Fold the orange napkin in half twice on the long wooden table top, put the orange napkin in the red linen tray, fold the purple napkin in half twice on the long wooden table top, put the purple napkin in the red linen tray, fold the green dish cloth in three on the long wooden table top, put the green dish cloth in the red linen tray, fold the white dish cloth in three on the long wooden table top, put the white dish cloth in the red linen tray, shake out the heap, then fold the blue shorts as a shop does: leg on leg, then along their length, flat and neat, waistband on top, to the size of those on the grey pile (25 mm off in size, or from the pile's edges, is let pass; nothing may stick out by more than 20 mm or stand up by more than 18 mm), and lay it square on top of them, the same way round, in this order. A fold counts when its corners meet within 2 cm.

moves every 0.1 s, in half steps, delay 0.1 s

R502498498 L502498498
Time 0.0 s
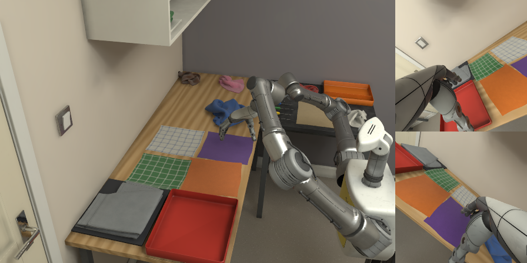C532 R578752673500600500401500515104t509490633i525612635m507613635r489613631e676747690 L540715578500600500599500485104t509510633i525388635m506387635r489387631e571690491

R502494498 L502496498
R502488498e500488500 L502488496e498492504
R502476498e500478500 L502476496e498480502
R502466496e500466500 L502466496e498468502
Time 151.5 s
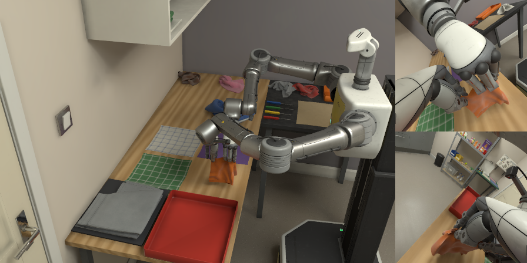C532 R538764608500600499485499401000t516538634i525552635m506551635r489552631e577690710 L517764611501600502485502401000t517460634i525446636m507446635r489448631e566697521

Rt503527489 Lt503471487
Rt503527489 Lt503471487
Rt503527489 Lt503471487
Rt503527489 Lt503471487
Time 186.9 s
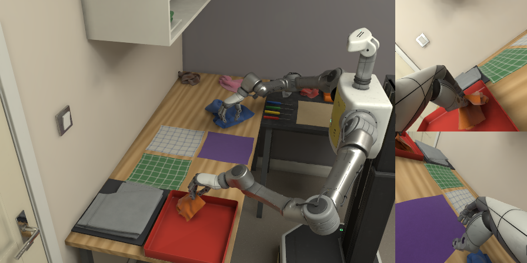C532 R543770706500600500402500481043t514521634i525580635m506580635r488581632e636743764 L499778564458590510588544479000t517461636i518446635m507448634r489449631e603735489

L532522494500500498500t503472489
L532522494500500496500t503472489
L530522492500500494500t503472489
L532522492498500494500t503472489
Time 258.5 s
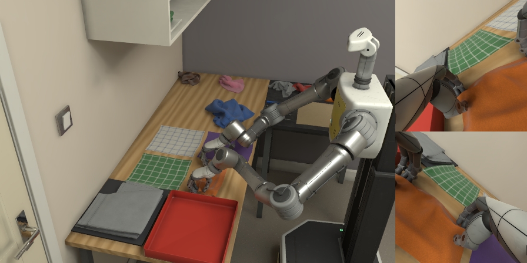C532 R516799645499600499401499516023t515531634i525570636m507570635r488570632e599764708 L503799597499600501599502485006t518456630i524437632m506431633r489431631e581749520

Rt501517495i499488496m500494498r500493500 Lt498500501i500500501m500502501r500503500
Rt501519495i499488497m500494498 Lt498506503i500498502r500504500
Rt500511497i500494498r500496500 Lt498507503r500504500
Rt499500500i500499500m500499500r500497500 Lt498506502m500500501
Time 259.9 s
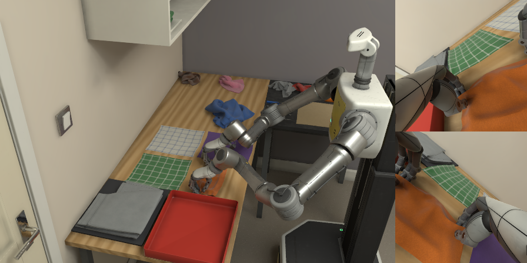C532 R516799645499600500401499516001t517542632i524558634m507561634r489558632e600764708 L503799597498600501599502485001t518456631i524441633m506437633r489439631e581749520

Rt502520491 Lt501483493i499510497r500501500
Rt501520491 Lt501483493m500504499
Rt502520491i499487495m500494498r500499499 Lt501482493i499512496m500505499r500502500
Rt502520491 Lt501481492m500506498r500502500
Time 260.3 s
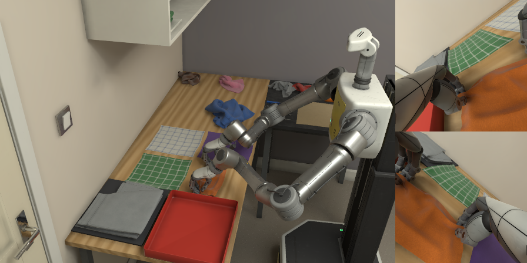C532 R516799645498600500401499516000t518543632i524558634m506559634r489556631e600764708 L503799597498600501599502485000t518455631i525440634m506439634r489441631e581749520

Rt502521491r500499500 Lt501481492i498513495m500507498r500503500
Rt502521492i498486495m500493498r500499500 Lt502480492
Rt502521491 Lt502480492
Rt502522491i497486494r500498500 Lt502480491i497514495m499507497r500501500
Rt502522491i496485494m500492497r500498500 Lt502480491m499508497r500501500
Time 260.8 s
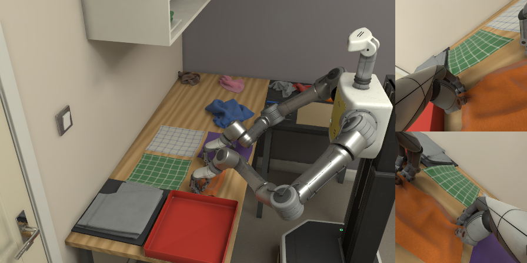C532 R516799645498600499401498516000t518543632i526557635m506558634r489554631e600764708 L503799597498600501599502485000t518455632i526441635m506439634r489444631e581749520

Rt502522491 Lt502480491
R502498502t502523490r500499500 L502496502t502479491i496514494r500501500e494492502
R504492502t502524490i496484493m499492496r500499500 L502490502t502478490i496515494m500508497r500501500
R504482502t502524490 L504480500t502478490
R506474502t502524490r500499500 L510470500t502478491r500501500
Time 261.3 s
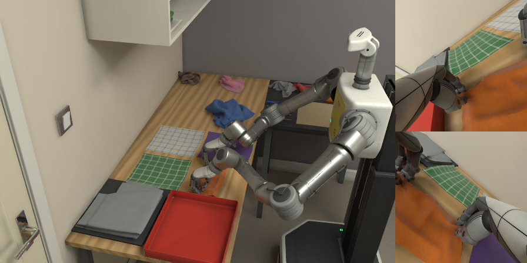C532 R516798645499600499401499515000t518544633i524558636m506558635r489553631e599764709 L503798597498600501599502485000t518455632i526441635m506440635r489445631e580747519

R510468500t502524490m500492497r500499500 L516466500t502478490m500508496
R514466498t502524489i498482492 L522466500t502478490i496516493r500501500
R518470500t502524489 L526470498t502477489m499509496r500501500
R522474498t502524489m500491496 L528476496t502477489
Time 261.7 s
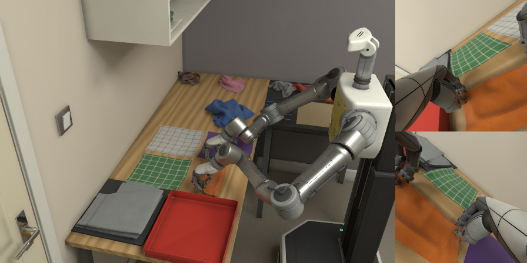C532 R518792645498600499401499515000t518544633i528557635m506556635r489552631e599763709 L506791597498600501599502485000t518455633i525441635m507440635r489446631e581745516

R522480498t502524489i492485493 L526482496t502478490
R520486498t502524489i492486494 L522488498t502478490
R512492500t502523489 L516494500t502478490
Rt502524489i496482492 Lt502478490
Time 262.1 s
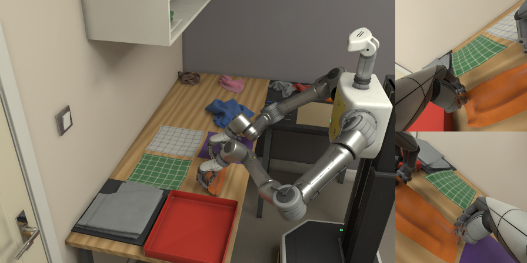C532 R522788644498600499401498516000t518545633i527557636m506556635r489552631e599763710 L511788596498600501599502485000t518455633i525440635m506441635r489446631e582744514

Rt502524489i494483493 Lt502478490
Rt502524489i492485493 Lt502478490
Rt502524489i491486494 Lt502478490
Rt502524489i493484493m500492496 Lt502478490
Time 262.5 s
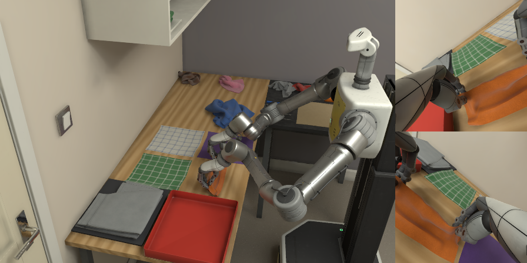C532 R522788644499600500401499516000t518545633i526557636m506556635r489552631e599763710 L511788596498600501599502485000t518455633i525440635m506441635r489446631e582744514

Rt502524489 Lt502478490
Rt502524489 Lt502478490
Rt502524489i491486494 Lt502478490
Rt502524489 Lt502478490
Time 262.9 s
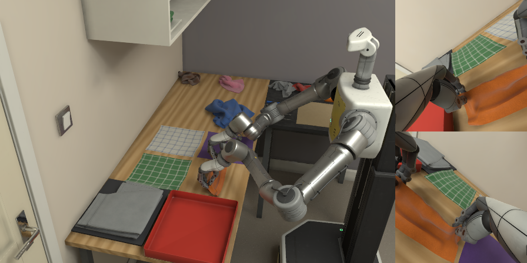C532 R522788644499600500401499516000t518545633i530554635m507556635r489552631e599763710 L511788596498600501599502485000t518454633i525440635m506441635r489446631e582744514

Rt502524489m499491496 Lt502478490
Rt502524489i496481492 Lt502478490
Rt502524489 Lt502478490
Rt503524489i497480491 Lt502478490
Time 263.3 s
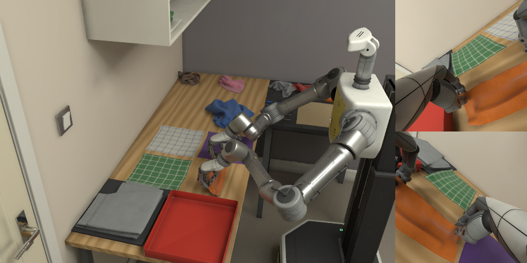C532 R522788644499600500401499516000t518545633i525557636m507555635r489552631e599763710 L511788596498600501599502485000t518454633i525440635m506441635r489446631e582744514

Rt503525489i495482492 Lt502478490
Rt503525489 Lt502478490
Rt503525489 Lt502478490
Rt503525489i498480492 Lt502478490
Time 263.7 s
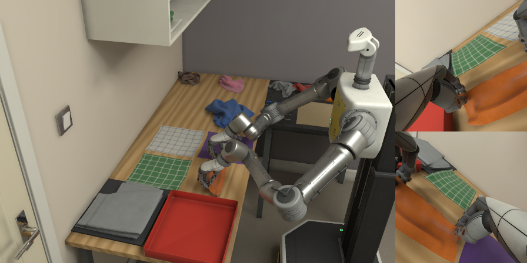C532 R522788644499600500401499516000t518545633i522558636m507555635r489552631e599763710 L511788596498600501599502485000t518454633i525440635m506441635r489446631e582744514

Rt503525488i499480491 Lt502478490
Rt503525488m499491495 L502496502t502478490
Rt503526488i494482492m499490495 Lt502478490
Rt503526488 Lt502478490
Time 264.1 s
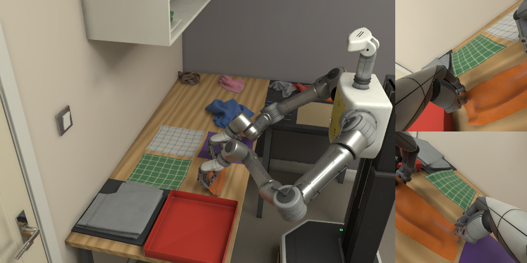C532 R522788644499600500401499516000t518545633i523557636m507555635r489552631e599763710 L511788596498600501599502485000t518454633i525440635m506441635r489446631e582744514

Rt503526488i499479491 Lt502478490
Rt503526488 Lt502478490
Rt503526488 Lt502478490
Rt503526488 Lt502478490
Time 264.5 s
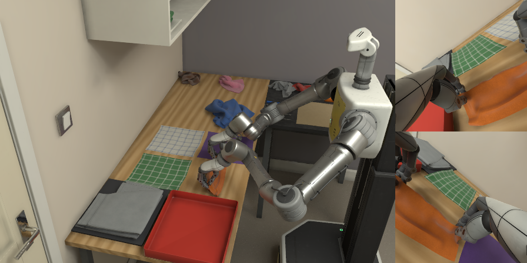C532 R522788644499600500401499516000t518545634i523558637m507554635r489552631e599763710 L511788596498600501599502485000t518454632i525440636m505441635r489446631e582744514

Rt503526488 Lt502478490
Rt503526488 Lt502478490
Rt503526488 Lt502478490
Rt503526488 Lt502478490
Rt503526488 Lt502478490
Rt503526488 Lt502478490
Rt503526488 Lt502478490
Rt503526488 Lt502478490
Rt503526488 Lt502478490
Rt503526488 Lt502478490
Rt503526488 Lt502478490
Rt503526488 Lt502478490
Rt503526488 Lt502478490
Rt503526488 Lt502478490
Rt503526488 Lt502478490
Rt503526488 Lt502478490
Rt503526488 Lt502478490
Rt503526488 Lt502478490
Rt503526488 Lt502478490
Rt503526488 Lt502478490
Rt503526488 Lt502478490
Rt503526488 Lt502478490
Rt503526488 Lt502478490
Rt503526488 Lt502478490
Rt503526488 Lt502478490
Rt503526488 Lt502478490
Rt503526488 Lt502478490
Rt503526488 Lt502478490
Rt503526488 Lt502478490
Rt503526488 Lt502478490
Rt503526488 Lt502478490
Rt503526488 Lt502478490
Rt503526488 Lt502478490
Rt503526488 Lt502478490
Rt503526488 Lt502478490
Rt503526488 Lt502478490
Rt503526488 Lt502478490
Rt503526488 Lt502478490
Rt503526488 Lt502478490
Rt503526488 Lt502478490
Rt503526488 Lt502478490
Rt503526488 Lt502478490
Rt503526488 Lt502478490
Rt503526488 Lt502478490
Rt503526488 Lt502478490
Rt503526488 Lt502478490
Rt503526488 Lt502478490
Rt503526488 Lt502478490
Rt503526488 Lt502478490
R498500502t503526488e494494502 L498500502t502478490
R494500504t503526488 L492500502t502478490
R486502506t503526488 L484502502t502478490
R482504506t503526488 L478504502t502478490
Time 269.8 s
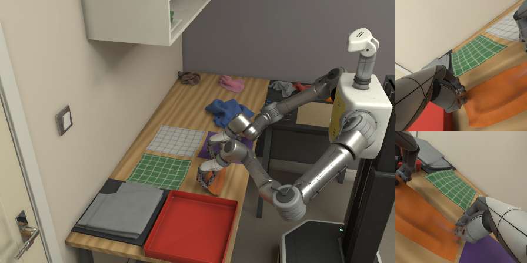C532 R520789645499600500401499516000t518545634i523558637m507554635r489552631e598762710 L509789596499600501599502485000t518454632i525440636m505441635r489446631e581744515

R478506506t503526488 L474506504t502478490
R476508508t503526488 L472508504t502478490
R476510508t503526488 L472510504500500500500t502478490e484496520
R476512506t503526488 L472510504t502478490
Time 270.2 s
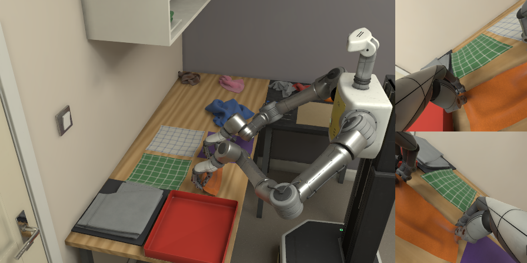C532 R515791646499600500401499515000t518545634i523558637m507554635r489552631e597761709 L503791597499600501599501485000t518454632i525440636m505441635r489446631e579744518

R476512506t503526488 L470510506t502478490
R476512506t503526488 L470512506t502478490
R478514506t503526488 L474514506t502478490
R482518504t503526488 L478516504t502478490
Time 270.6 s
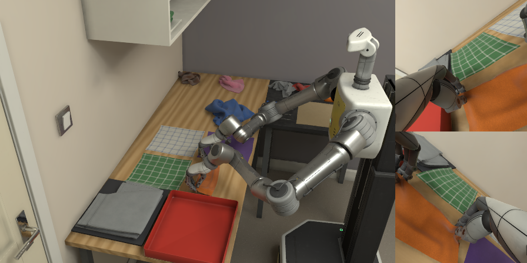C532 R510794647499600500401499515000t518545634i523558637m507554635r489552631e596760707 L497794598499600501599501485000t518454632i525440636m505441635r489446631e577745522

R494518502t503526488 L488518502t502478490
R504518500t503526488 L502518502t502478490
R510516500t503526488 L510516500t502478490
R512512500t503526488 L512512500t502478490
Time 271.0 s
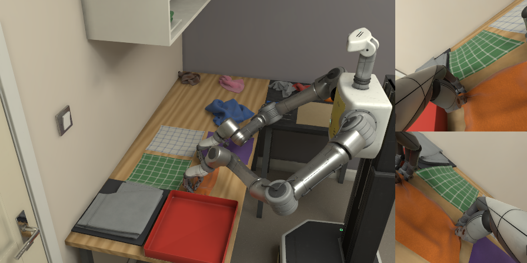C532 R509798647499600500401499515000t518545633i523558637m507554635r489552631e597761707 L495798598499600501599501485000t518454632i525440636m505441635r489446631e577747523

R508508500t503526488 L508506500t502478490
Rt503526488 Lt502478490
Rt503526488 Lt502478490
Rt503526488 Lt502478490
Rt503526488 Lt502478490
R504506502t503526488i498479491 Lt502479490i497517493
R506506502t501515493i500488495m499499497r500506501 L506504500t500488495i498509496m501501498r499494501
R508506500t498495499i502506499m500513500r500519502 L508504500t498508500i500494499m501490500r499484501
